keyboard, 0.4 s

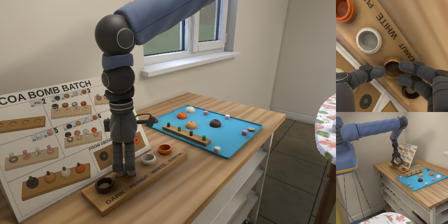R -121 373 504, 0 100 1, 10 1 -100, 24, tips 0 -24 159, 15 22 161, -15 22 160. Base. Camera 415, -1 37 93, 100 1 0

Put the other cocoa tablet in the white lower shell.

> d4 r12 w5 x2 thumb 0 2 0 index 0 -1 0 middle 0 -2 0
